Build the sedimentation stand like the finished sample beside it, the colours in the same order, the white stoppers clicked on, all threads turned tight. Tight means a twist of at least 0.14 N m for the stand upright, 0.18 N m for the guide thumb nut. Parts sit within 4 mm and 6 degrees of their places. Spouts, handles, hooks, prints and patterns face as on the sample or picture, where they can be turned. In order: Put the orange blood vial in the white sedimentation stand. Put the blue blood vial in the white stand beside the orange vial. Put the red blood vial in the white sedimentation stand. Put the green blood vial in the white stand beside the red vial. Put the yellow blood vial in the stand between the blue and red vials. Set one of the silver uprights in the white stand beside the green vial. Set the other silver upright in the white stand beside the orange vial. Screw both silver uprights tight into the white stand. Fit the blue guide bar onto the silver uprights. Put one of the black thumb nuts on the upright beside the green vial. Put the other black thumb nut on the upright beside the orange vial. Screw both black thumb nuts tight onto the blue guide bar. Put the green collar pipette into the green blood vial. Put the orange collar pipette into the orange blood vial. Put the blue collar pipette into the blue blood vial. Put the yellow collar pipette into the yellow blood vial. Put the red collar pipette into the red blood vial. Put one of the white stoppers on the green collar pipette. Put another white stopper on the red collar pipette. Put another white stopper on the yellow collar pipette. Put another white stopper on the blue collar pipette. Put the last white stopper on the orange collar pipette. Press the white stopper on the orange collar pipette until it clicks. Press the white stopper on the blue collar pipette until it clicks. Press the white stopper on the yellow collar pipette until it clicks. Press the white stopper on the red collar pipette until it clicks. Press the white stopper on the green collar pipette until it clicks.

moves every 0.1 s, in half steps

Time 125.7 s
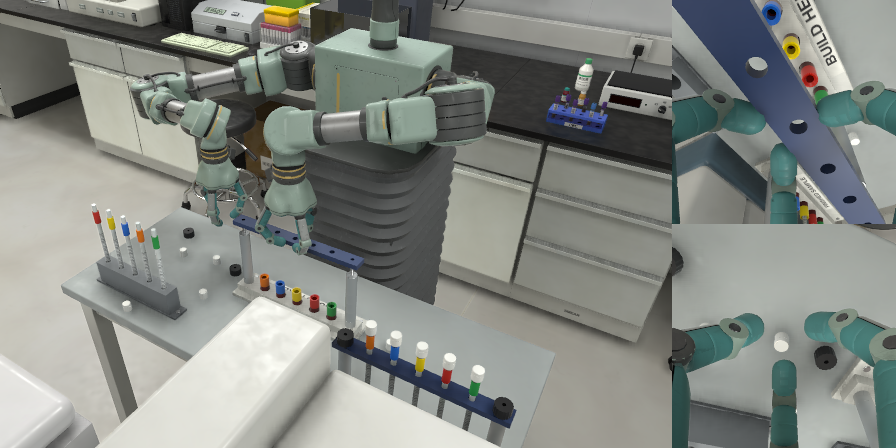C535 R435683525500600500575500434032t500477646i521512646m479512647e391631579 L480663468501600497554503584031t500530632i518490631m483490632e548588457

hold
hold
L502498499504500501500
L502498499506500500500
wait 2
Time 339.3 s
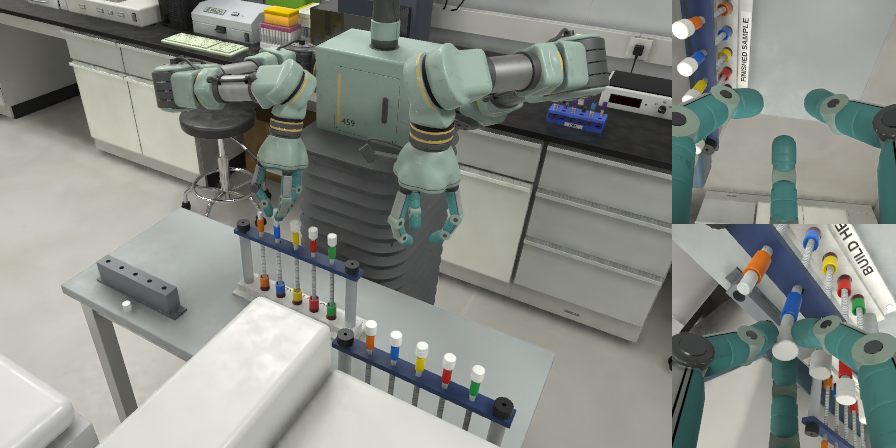C535 R473648476487596475598508479011t500487646i513507646m489507646e421605527 L532623425500600500488500599032t500524647i521488647m479488647e592571463

R494502493525500484500
R494504493535500477500
R494504495538500474500
R496504499530500481500
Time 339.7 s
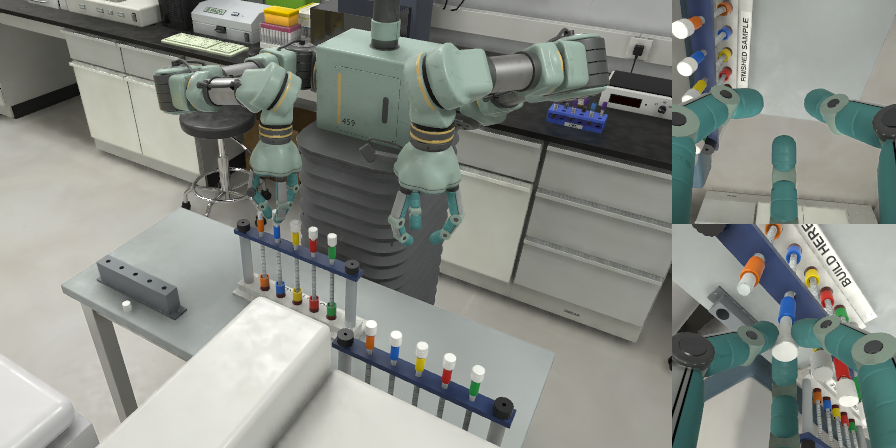C535 R472648476498600492598501480011t500487646i513507646m488507646e422606526 L532623425500600500488500599032t500524647i521488647m479488647e591571463

R498502501
hold
hold
hold
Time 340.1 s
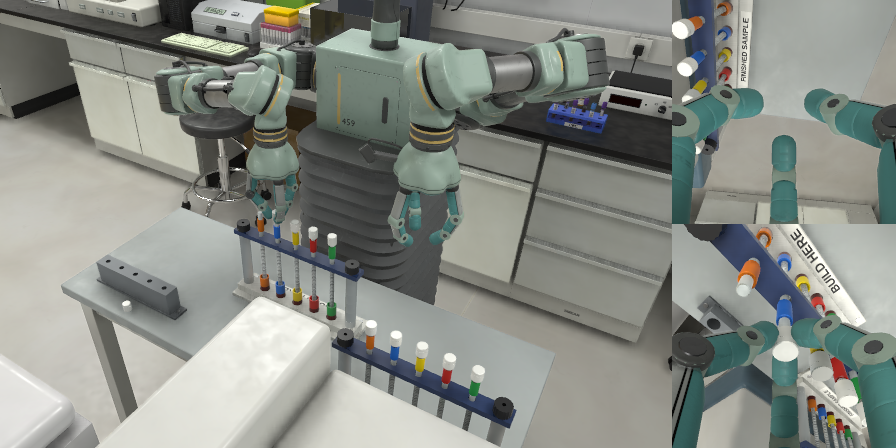C535 R472648476501600497598499480011t500487646i513507646m489507646e423606525 L532623425500600500488500599032t500524647i521488647m479488647e592571463

hold
R499494502
R499486504
R502486506491500505500i487493493m513492492
R503488510482498509500e495502504
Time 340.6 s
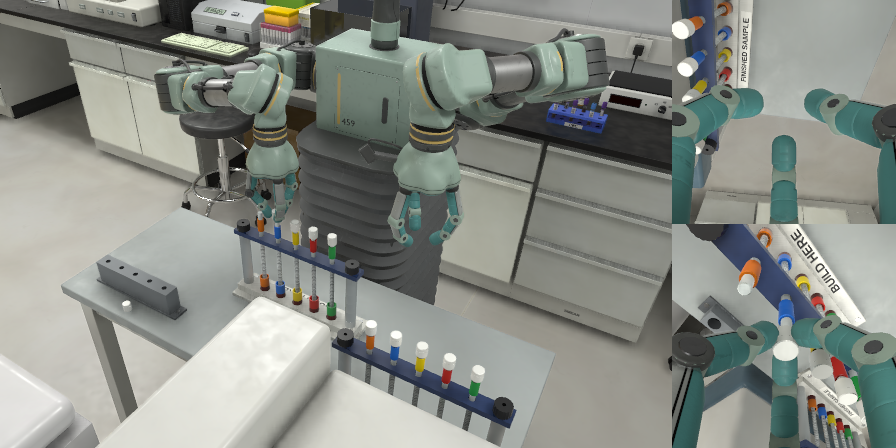C535 R472648476501600497598499480011t500487646i513507646m489507646e423605525 L532623425500600500488500599032t500524647i521488647m479488647e592571463

R505492511473498514500
R505496511469500515500
R505496511468500518500
R503498510470500517500
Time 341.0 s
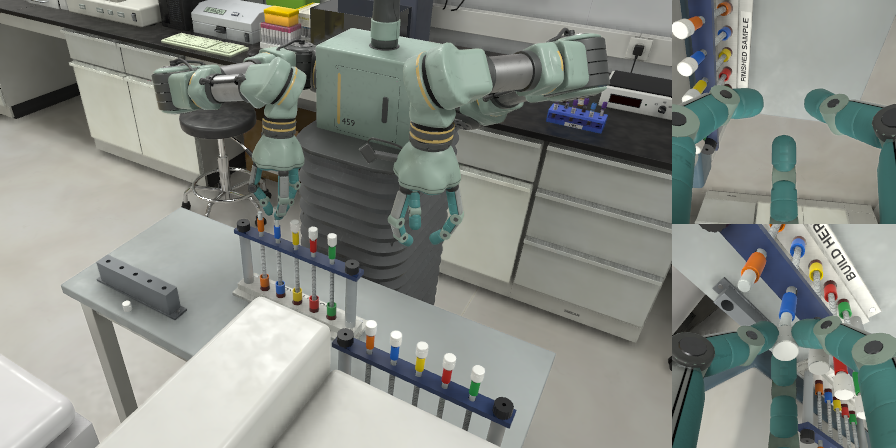C535 R473647477493598482598504480011t500487646i513507646m488507646e421606527 L532623425500600500488500599032t500524647i521488647m479488647e592571463

hold
R502496506487500506500
hold
hold
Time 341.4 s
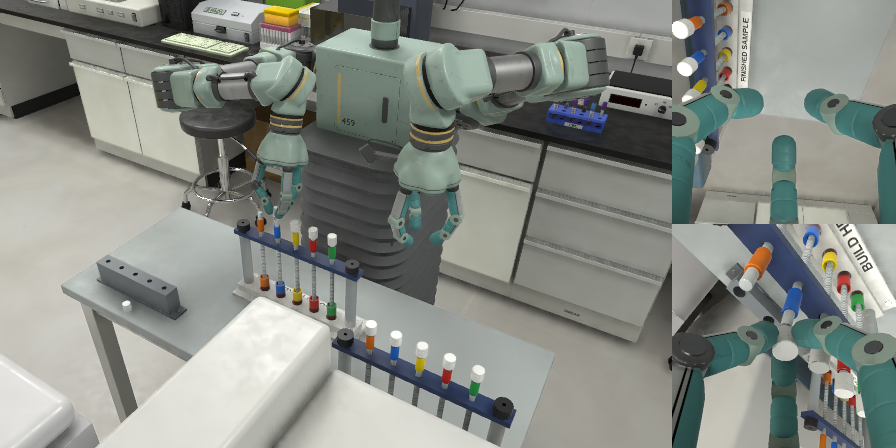C535 R473647477488595473598507480011t500487646i513507646m488507646e421605527 L532623425500600500488500599032t500524647i521488647m479488647e592571463

R499498504500500500500
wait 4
R497498505
hold
hold
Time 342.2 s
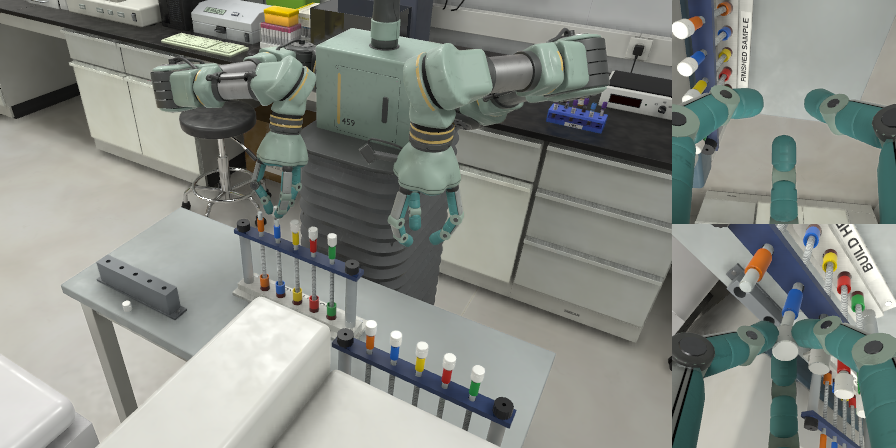C535 R473647477488595473598507480011t500487646i513507646m488507646e421605527 L532623425500600500488500599032t500524647i521488647m479488647e592571463

hold
hold
R499502502502500499500
R499506502504500501500
R498508501
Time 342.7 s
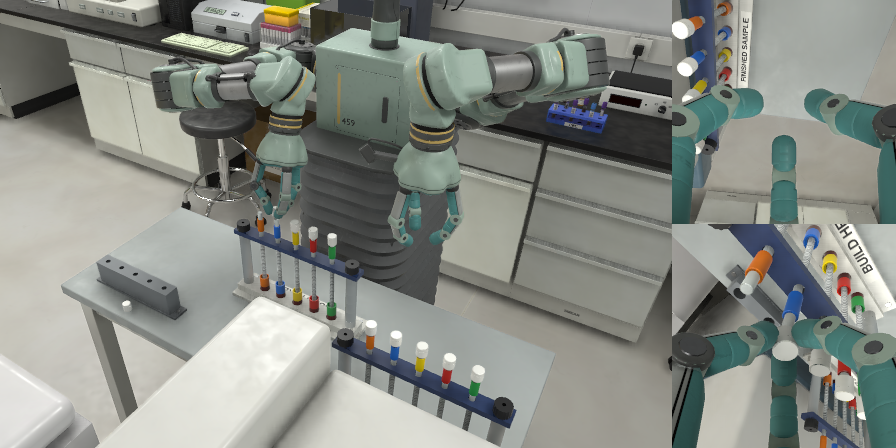C535 R473647477488596474598507480011t500487646i513507646m488507646e421605527 L532623425500600500488500599032t500524647i521488647m479488647e592571463

R498506501
R498504499
R495502497502500499500
R494500495512500492500
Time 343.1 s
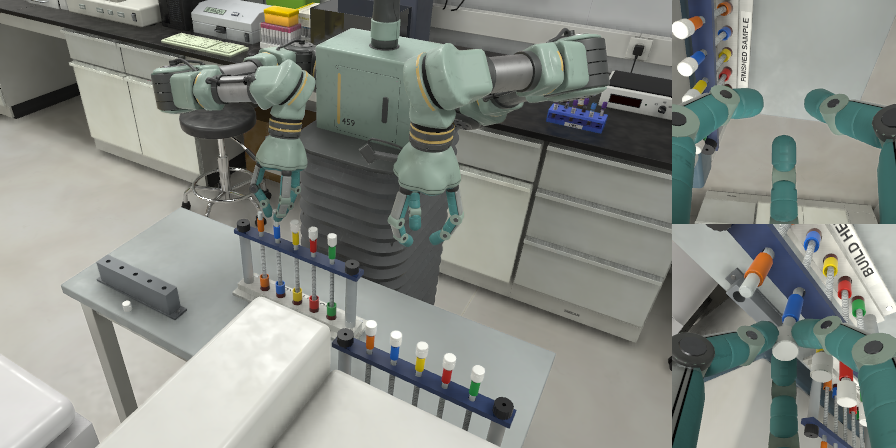C535 R472649477487596475598508480011t500487646i513507646m488507646e421606527 L532623425500600500488500599032t500524647i521488647m479488647e592571463

R494500495525500484500
R494502495535500477500
R494502495538500474500
R495502497530500481500
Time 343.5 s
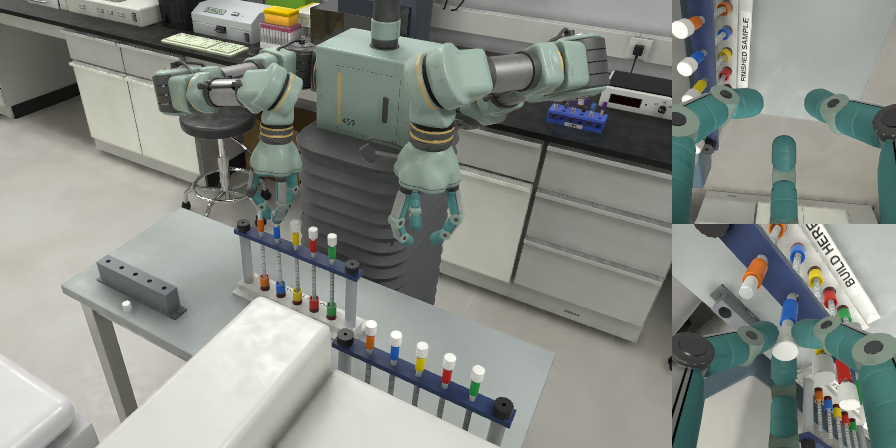C535 R472649476497599490598502481011t500487646i513507646m488507646e422607526 L532623425500600500488500599032t500524647i521488647m479488647e592571463

R498498501
hold
hold
hold
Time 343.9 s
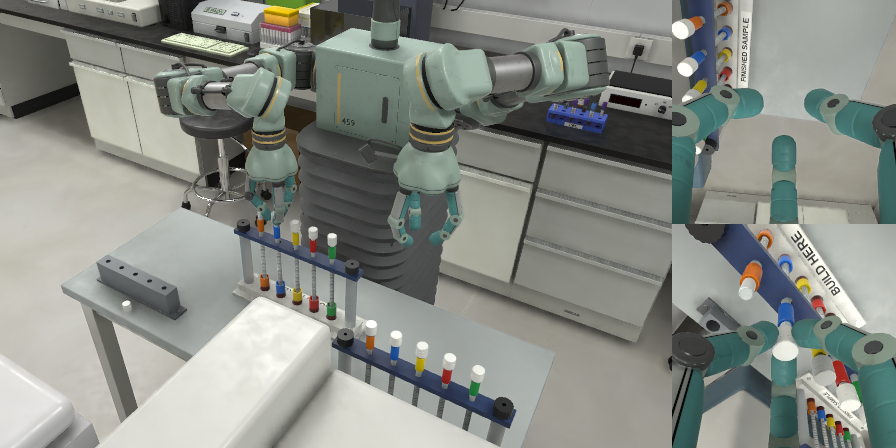C535 R472649476501600498598498481011t500487646i512507646m488507646e423607525 L532623425500600500488500599032t500524647i521488647m479488647e592571463

hold
R499502504
R499508504
R499510504
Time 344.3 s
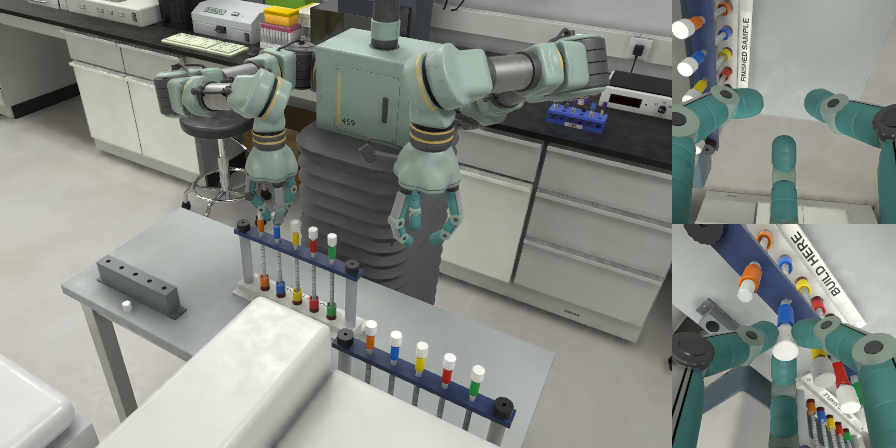C535 R472650476501600498598498481011t500487646i512507646m488507646e423607525 L532623425500600500488500599032t500524647i521488647m479488647e592571463

R499508504
hold
hold
hold
Rt500507497i490494495m511495495
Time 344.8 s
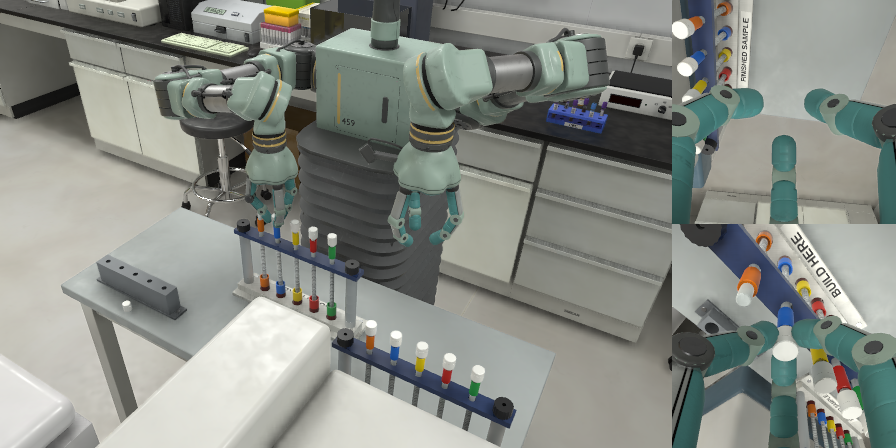C535 R472651476501600498598498481011t500487646i512507646m488507646e422608525 L532623425500600500488500599032t500524647i521488647m479488647e592571463

Rt500502499i497498498m504498498
Rt500499500i501500500m499500500
Rt500498500i502501500m498501500
Rt500497500i503502500m497502500
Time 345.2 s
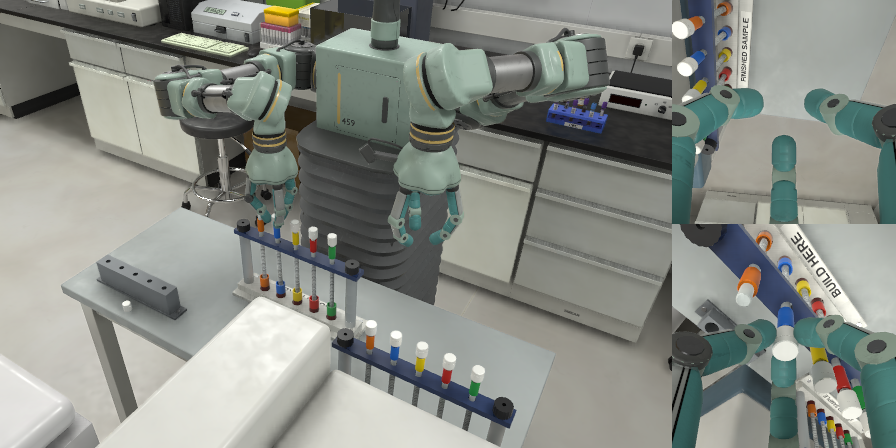C535 R472651476501600498598498481016t500485646i514508646m486508647e422608526 L532623425500600500488500599032t500524647i521488647m479488647e592571463

Rt500496500i503502500m497502500
Rt500493500i505503500m495503500
hold
hold
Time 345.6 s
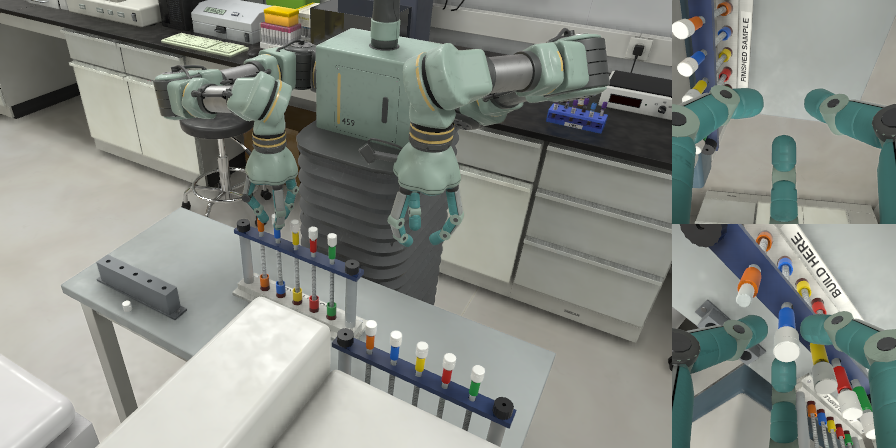C535 R472651476501600498598498481027t500479646i519511646m482510647e422608526 L532623425500600500488500599032t500524647i521488647m479488647e592571463

hold
R501494502
R501478502
R495458504499498498500
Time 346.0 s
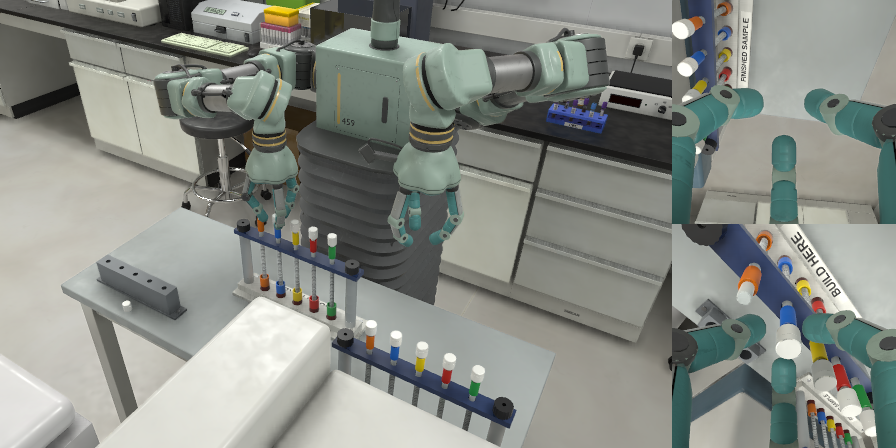C535 R472650476501600498598498481029t500478646i520511646m481511647e422608525 L532623425500600500488500599032t500524647i521488647m479488647e592571463

R470438505501488498500
R442432507503474497500
R409448508504462499500
R388476510505454496500
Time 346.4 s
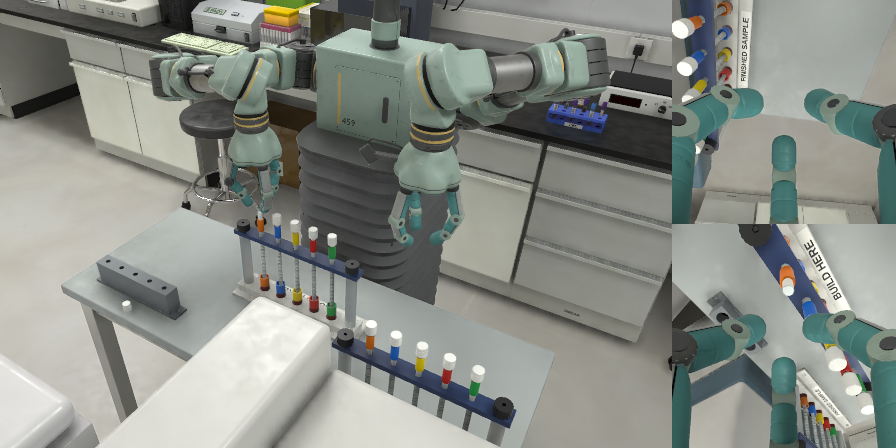C535 R463641476502600500600498494029t500478646i520511646m481511647e420600529 L532623425500600500488500599032t500524647i521488647m479488647e592571463

R378504511505450496500
R376522509505450496500
R376534509505448496500
R378542509505448494500
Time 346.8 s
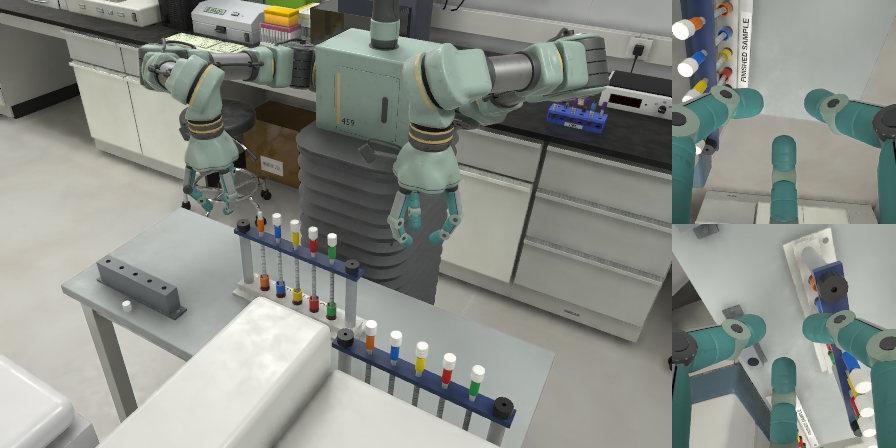C535 R444644477504600504598495521029t500478646i520511646m481511647e413598537 L532623425500600500488500599032t500524647i521488647m479488647e592571463

R380550510505448494500
R384554509503448495500
R386560510503448495500
R388562510502448493500
